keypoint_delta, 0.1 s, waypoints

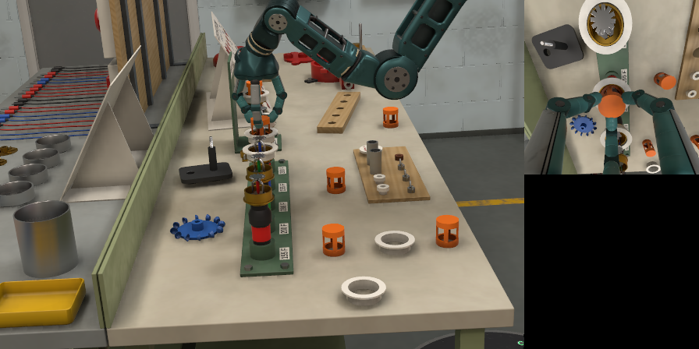R -38 496 1661, 0 100 4, 81 2 -58, 33, tips 0 -25 152, 22 13 152, -21 12 152. Base. Camera 668, -2 35 94, 100 7 0

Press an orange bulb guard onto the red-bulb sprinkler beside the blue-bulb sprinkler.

R500514500512500492488499509t500526486i466479476m532482479 B500500500
